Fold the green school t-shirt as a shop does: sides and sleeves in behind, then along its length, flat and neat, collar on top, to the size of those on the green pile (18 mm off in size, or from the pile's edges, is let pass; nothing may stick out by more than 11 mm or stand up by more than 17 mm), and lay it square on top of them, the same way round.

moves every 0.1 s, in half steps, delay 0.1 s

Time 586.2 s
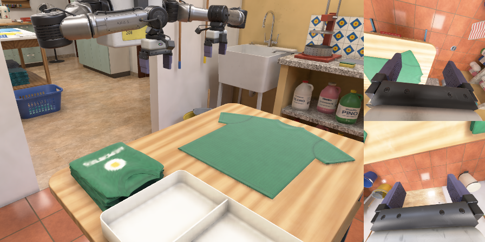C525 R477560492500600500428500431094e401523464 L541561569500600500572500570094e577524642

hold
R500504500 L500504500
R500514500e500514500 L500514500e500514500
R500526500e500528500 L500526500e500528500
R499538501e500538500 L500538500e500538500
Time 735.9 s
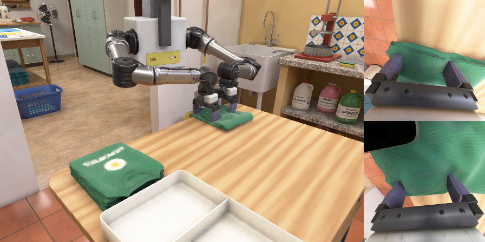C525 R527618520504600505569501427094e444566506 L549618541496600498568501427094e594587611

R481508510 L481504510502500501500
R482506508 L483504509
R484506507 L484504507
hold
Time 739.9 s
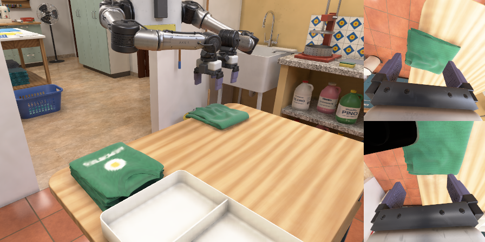C525 R531584523502600506579502439094e453531495 L550584548496600498579502438094e586552622

B502476542
B500487524
hold
hold
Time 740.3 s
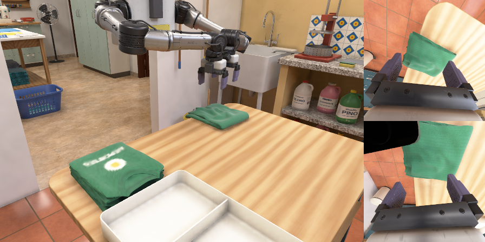C525 R534584525501600506584502446094e459531490 L551584551496600497584502445094e581552628

hold
hold
hold
hold
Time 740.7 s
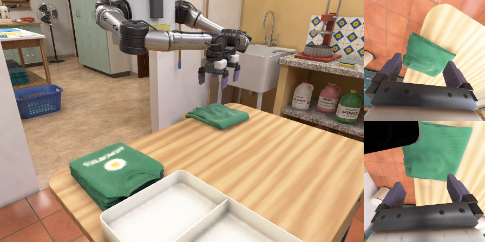C525 R534584525501600506584502446094e459531491 L551584551496600497583502445094e581552628

hold
R493502502497502497500 L494502503497500497500
R485504505493502493500 L489504506494502492500
R476506511491504489500 L483508512492504488500
R471508514487504485500 L479508514490504485500
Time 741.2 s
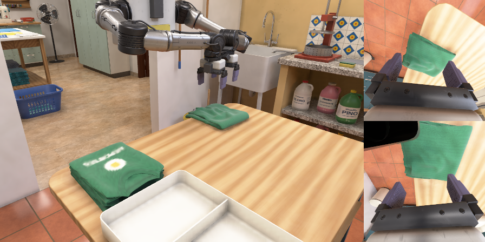C525 R532585526505600502583497445094e456532489 L550585552500600495583497444094e581553629

R467512513484506482500 L478510515487504482500
R464514513484506482500 L477512516484506479500
R464514516484506482500 L477514516484506479500
R467514515482508481500 L478514515486504479500
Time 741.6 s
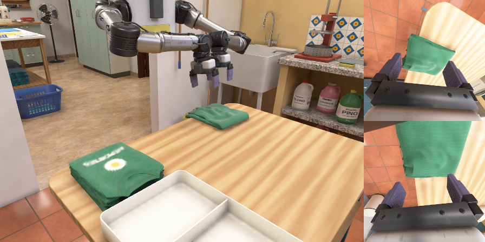C525 R524588529520597488578477442094e449533486 L544587556516597482578477442094e581555631

R468514514482508481500 L479514514486504479500
R469516512481506482500 L478516512485506478500
R469516512481506482500 L479518514485506478500
R472518512482508481500 L482518513484506479500
